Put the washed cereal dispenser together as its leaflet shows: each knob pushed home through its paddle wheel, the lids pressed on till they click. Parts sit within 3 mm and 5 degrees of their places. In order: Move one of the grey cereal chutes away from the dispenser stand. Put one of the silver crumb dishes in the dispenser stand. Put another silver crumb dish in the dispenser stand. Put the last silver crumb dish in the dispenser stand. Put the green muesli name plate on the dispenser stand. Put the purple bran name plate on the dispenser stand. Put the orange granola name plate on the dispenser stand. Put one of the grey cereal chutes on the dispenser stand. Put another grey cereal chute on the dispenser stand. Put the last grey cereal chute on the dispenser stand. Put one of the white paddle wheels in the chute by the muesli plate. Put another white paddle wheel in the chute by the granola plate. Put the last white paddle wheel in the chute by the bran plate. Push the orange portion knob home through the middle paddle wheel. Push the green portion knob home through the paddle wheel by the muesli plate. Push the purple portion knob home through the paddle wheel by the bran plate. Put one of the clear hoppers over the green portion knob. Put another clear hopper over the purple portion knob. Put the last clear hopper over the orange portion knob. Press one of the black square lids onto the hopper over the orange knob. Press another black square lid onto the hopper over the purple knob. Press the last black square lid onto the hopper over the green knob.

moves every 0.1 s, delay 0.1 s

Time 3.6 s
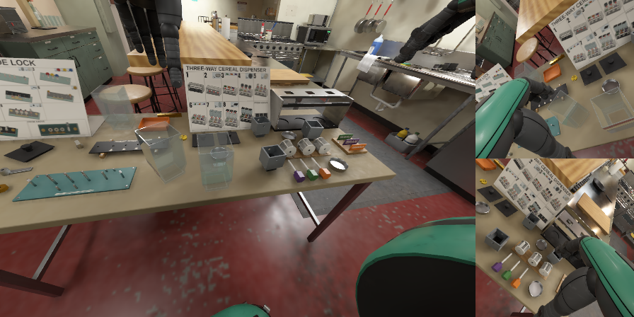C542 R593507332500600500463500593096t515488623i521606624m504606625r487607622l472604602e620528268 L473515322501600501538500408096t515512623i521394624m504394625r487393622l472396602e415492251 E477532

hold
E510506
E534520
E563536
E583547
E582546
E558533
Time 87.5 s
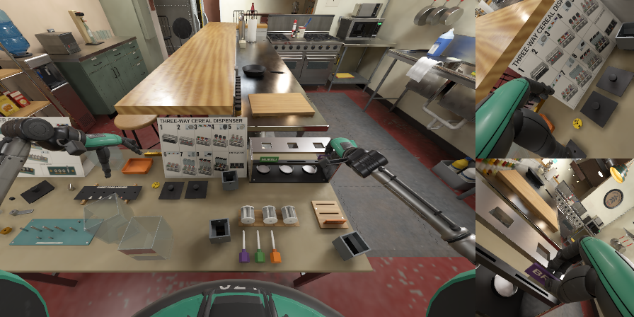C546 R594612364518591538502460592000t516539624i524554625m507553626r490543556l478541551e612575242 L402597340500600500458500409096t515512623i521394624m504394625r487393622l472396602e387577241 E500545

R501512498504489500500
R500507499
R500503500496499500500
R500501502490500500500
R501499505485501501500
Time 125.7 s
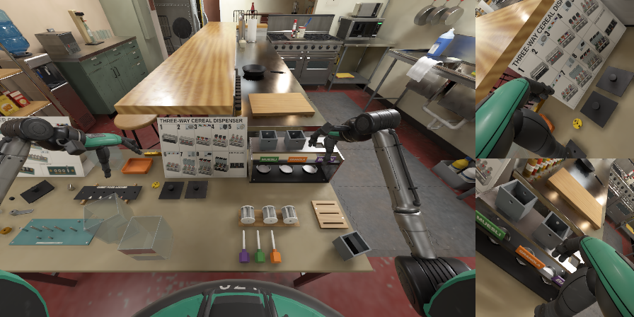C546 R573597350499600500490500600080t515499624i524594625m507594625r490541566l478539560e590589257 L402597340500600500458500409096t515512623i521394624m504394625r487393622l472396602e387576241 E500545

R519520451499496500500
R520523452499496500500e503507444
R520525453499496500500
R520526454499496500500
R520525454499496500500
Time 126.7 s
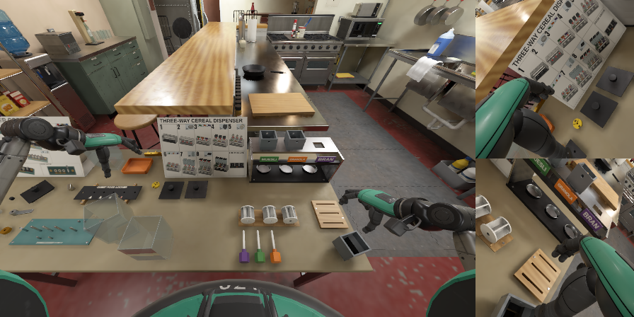C546 R594620302499600499476500597080t515499624i524594625m507594625r490541566l478539560e588590202 L402597340500600500458500409096t515512623i521394624m504394625r487393622l472396602e387576241 E500545

R515528468
R509528480499499500500
R504518491499499500500
R501507497
R500501500
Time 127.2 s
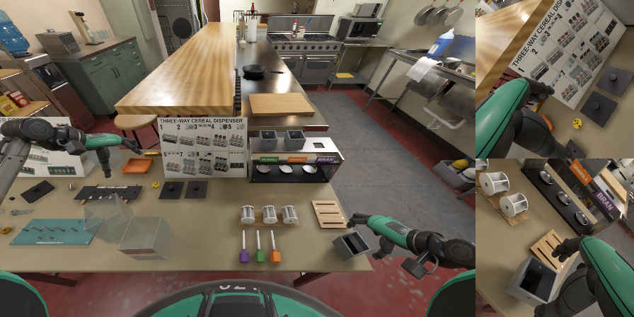C546 R599632290499600499472500596080t515499624i524594625m507594625r490541566l478539560e581586190 L402597340500600500458500409096t515512623i521394624m504394625r487393622l472396602e387576241 E500545

hold
R499501500
R495505500500501500500
R491510500
R493517500499501499500
R497521500
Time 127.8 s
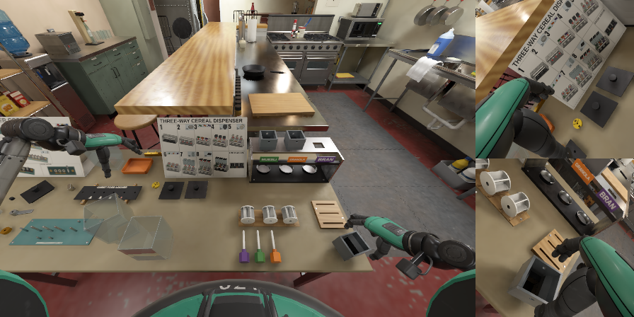C546 R597634290499600499473500596080t515499624i524594625m507594625r490541566l478539560e579587189 L402597340500600500458500409096t515512623i521394624m504394625r487393622l472396602e387576241 E500545

R499524500
R500522500
R500514499
R500505499
R500501500
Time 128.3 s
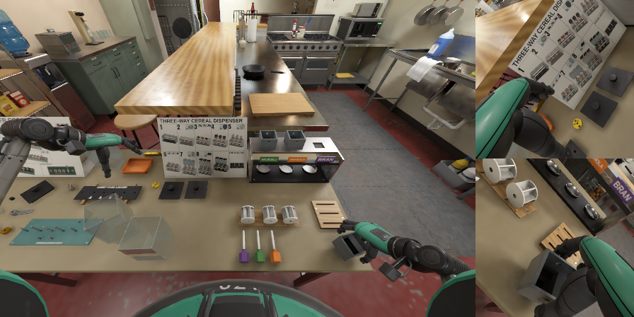C546 R596645289500600498474502596080t515499624i524594625m507594625r490541566l478539560e577588190 L402597340500600500458500409096t515512623i521394624m504394625r487393622l472396602e387576241 E500545

Rt500502500i500498500m500497500
Rt500508500i500492500m500492500
Rt500511500i500488500m500488500
Rt500511500i500489500m500488500
Rt500510500i500495500m500495500
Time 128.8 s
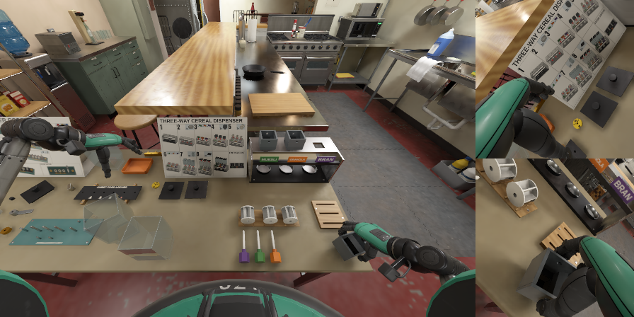C546 R596645289500600498474501596062t515507625i524584626m507584625r490541566l478539560e577588190 L402597340500600500458500409096t515512623i521394624m504394625r487393622l472396602e387576241 E500545

Rt500503500i499500500m500499500
Rt500509500i499497500m499497499r500500498l500500498
Rt501515499i499493499m499493498r500500497l501500497
Rt501516499r500500497
Rt501517499i500491500m500491499r500500497l501501497
Rr500500497
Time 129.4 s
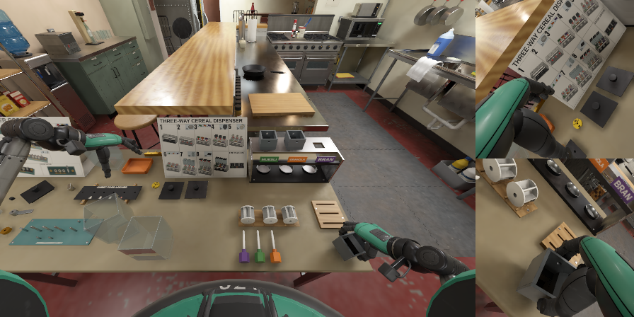C546 R596645289500600498474502596059t515509625i523583625m506583625r490541563l479539557e577588190 L402597340500600500458500409096t515512623i521394624m504394625r487393622l472396602e387576241 E500545

Rl500500498
Rt500517498r500501497l500500498
R500498500
R500488500i499492499r500501497l500501498
R500476501
